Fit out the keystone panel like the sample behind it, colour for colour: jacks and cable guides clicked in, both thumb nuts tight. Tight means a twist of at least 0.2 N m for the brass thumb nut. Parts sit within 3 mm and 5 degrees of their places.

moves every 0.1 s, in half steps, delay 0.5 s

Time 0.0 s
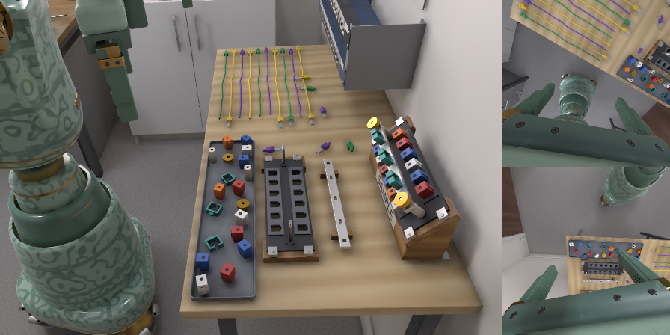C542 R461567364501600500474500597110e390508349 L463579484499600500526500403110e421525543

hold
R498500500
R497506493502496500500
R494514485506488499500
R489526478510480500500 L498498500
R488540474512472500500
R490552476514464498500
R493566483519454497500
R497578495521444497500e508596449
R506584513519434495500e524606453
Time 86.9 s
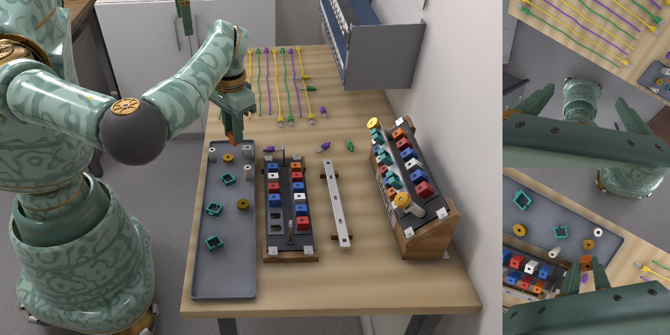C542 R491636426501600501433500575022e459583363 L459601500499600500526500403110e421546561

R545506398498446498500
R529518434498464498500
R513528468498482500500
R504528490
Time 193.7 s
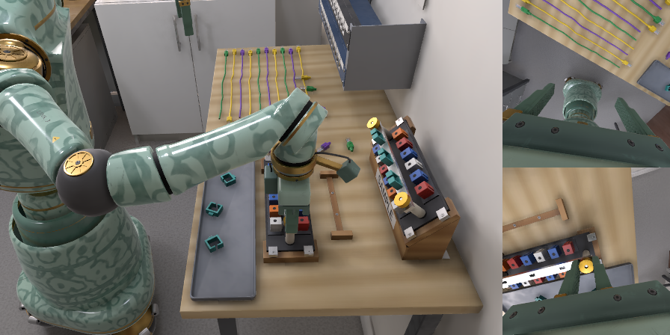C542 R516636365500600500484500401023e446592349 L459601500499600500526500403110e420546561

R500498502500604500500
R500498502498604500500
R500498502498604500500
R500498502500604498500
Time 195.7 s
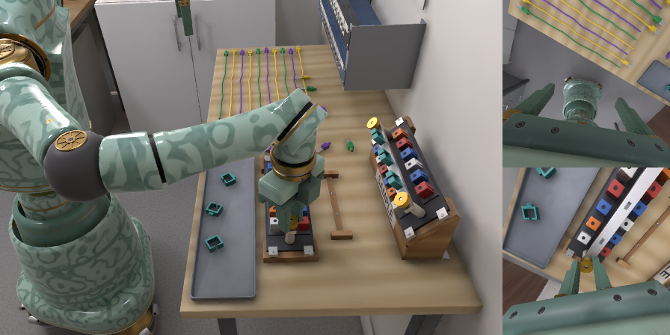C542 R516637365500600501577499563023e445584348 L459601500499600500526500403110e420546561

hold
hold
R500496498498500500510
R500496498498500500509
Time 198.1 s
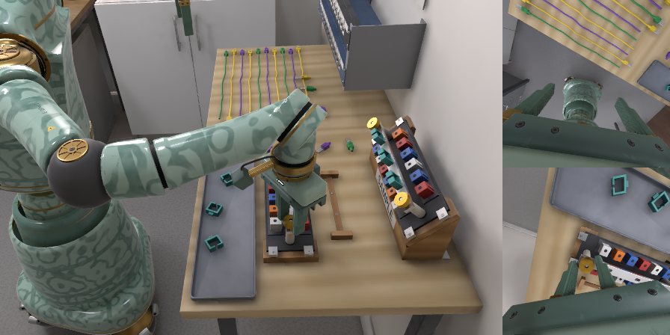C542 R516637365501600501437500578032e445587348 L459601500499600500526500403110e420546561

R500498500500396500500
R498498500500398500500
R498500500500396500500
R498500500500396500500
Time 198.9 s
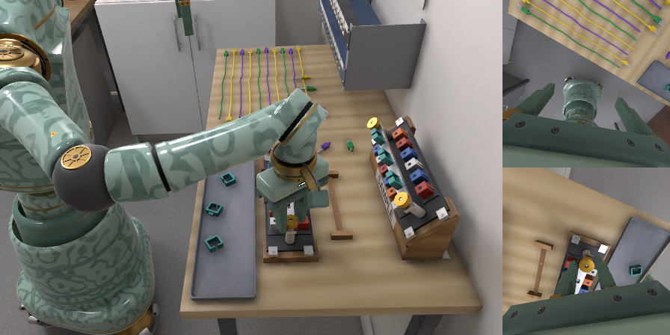C542 R516637365500600501421501439032e446590348 L459601500499600500526500403110e420546561

R498498500500398498500
R500500502500408500500
R500500500500424500468
R500500500500454500500
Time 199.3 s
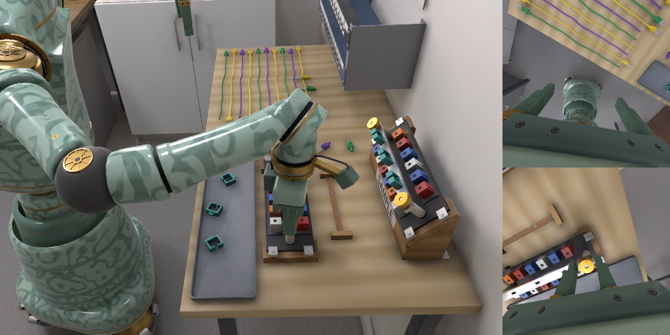C542 R516637365500600500486500401032e446591349 L459601500499600500526500403110e421546561

R498498500500482500500
hold
R498498500500502500500
R498498500500520500500
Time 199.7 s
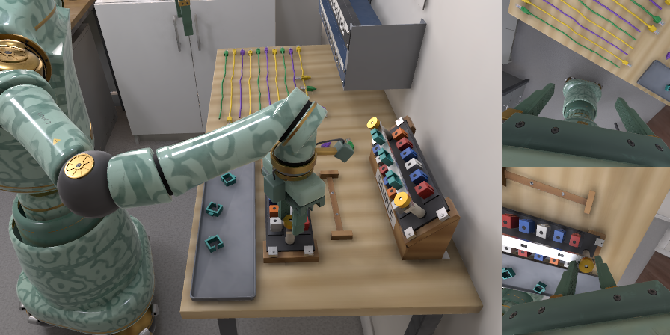C542 R516637365500600500554500416032e446593349 L459601500499600500526500403110e421546561

R498498500500544500500
R498498500500570500500
R498498500500590500500
R498498500500602500500
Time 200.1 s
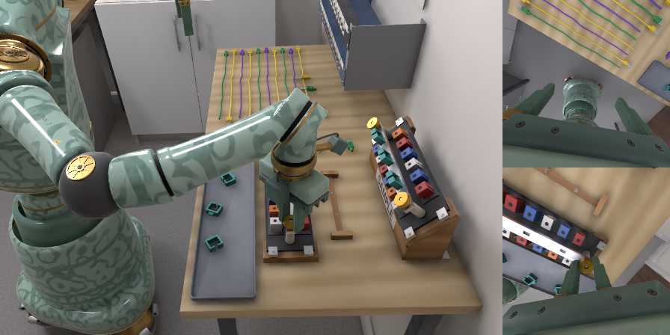C542 R516637365501600500566500424023e446594349 L459601500499600500526500403110e420546561

R498498500500604500500
R498498502500604500500
R498498502500604500500e498484498
R498498502500604500500
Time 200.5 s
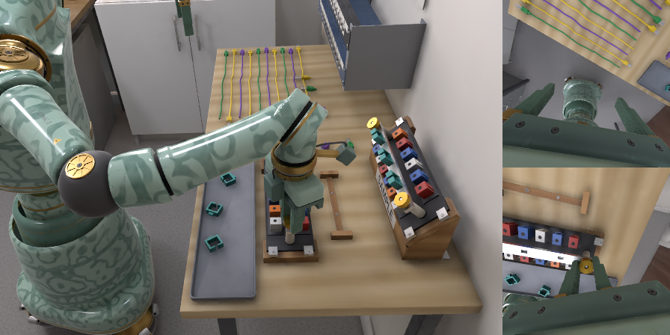C542 R516637365500600500532500405023e446593349 L459601500499600500526500403110e421546561

R498498502500604500500
R498498502500604500500
R498498502500604500500
R498498502498604500500
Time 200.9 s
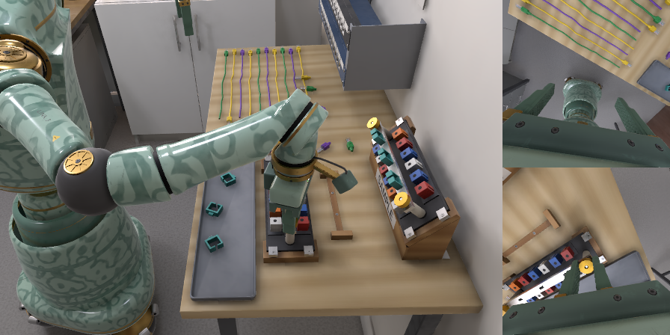C542 R516637365500600500457500410023e446592349 L459601500499600500525500403110e421546561

R500498502498604500500
R499498504500604498500
R500498502500604498500
R500498502500604498500
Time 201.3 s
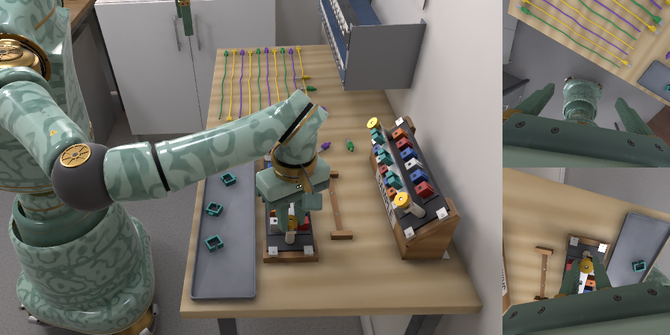C542 R516637365500600501406500466023e446589348 L459601500499600500525500403110e421546561

R502498502500604498500
R502498502500604500500
R502498502498604500500
R502498502498604498500e498486498
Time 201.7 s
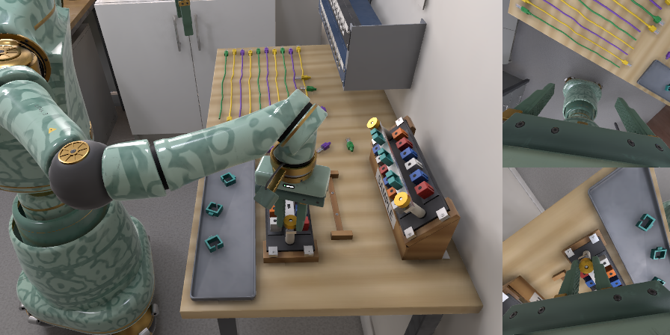C542 R516637365500600500409500542023e446588348 L459601500499600500525500403110e420546561

R502498500498604498500
R500498500500470500500
hold
hold
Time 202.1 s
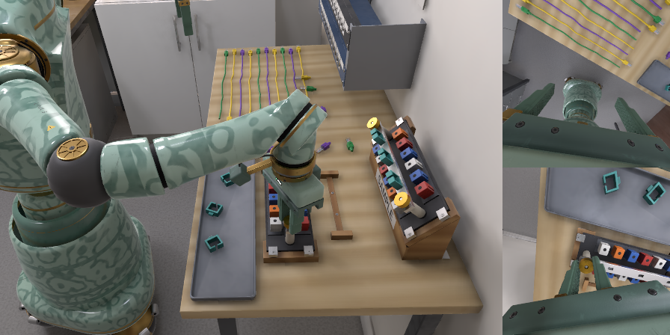C542 R516637365500600501463499593023e445587348 L459601500499600500526500403110e420546561

hold
hold
R498500500500498500510
R498500500500498500509
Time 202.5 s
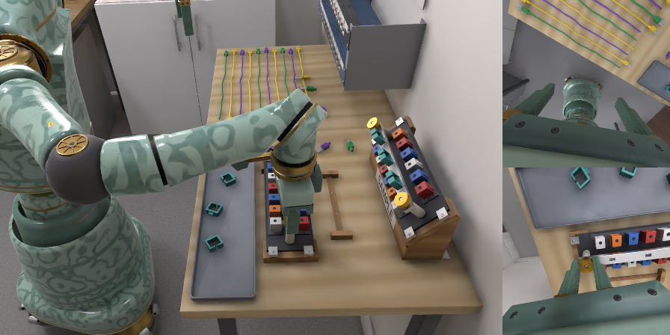C542 R516637365500600500481500598024e445585348 L459601500499600500526500403110e420546561

R498498500
hold
hold
hold
R498494500
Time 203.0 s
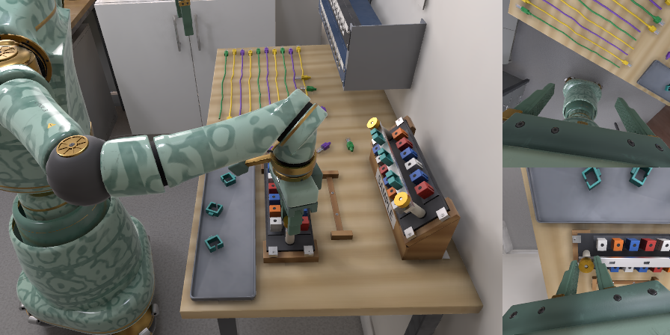C542 R516637365500600500478500598033e445586348 L459601500499600500526500403110e421546561

R500482500
R497470504
R490460515501498496500
R476462535504492490500
R455478566507486479500
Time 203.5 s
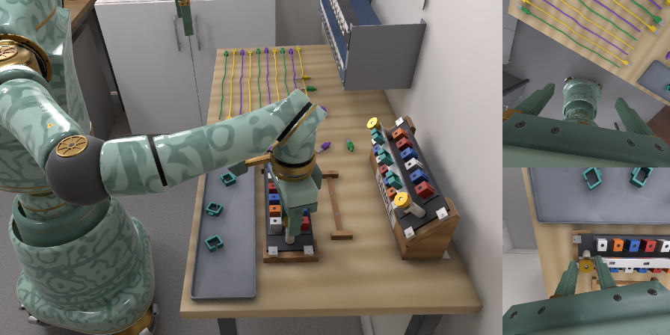C542 R516637365500600500478500598032e445586348 L459601500499600500526500403110e421546561

R437494593509482471505
R427504606511478467500
R424516609515476468500
R424536611517476468500
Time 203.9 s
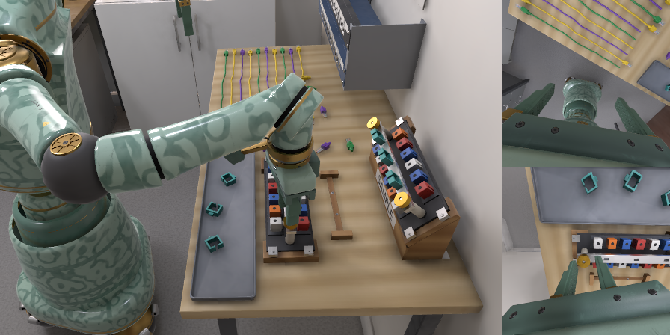C542 R514630367502600501477500597032e445584347 L459601500499600500526500403110e421546561

R428554608517478468500
R437564593517480472500
R450560573515484480500
R469542540
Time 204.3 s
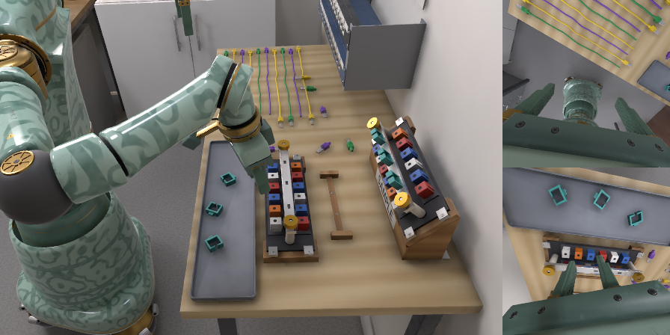C542 R501629387523597508463501593037e433584339 L459601500499600500526500403110e421546561

R487522516505496497500
hold
R498502500
hold
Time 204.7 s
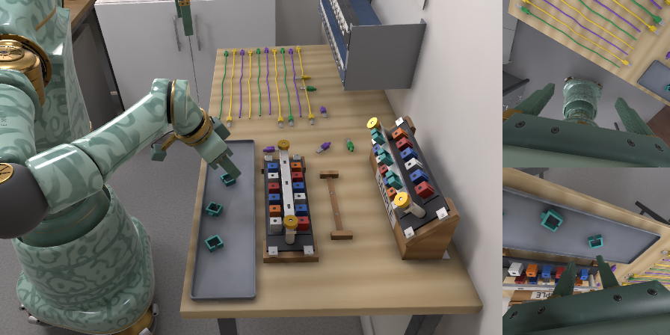C542 R488641408541588523450501586037e425586335 L459601500499600500526500403110e421546561

hold
R502504500498500502500
R502512500
R502520498498502502500
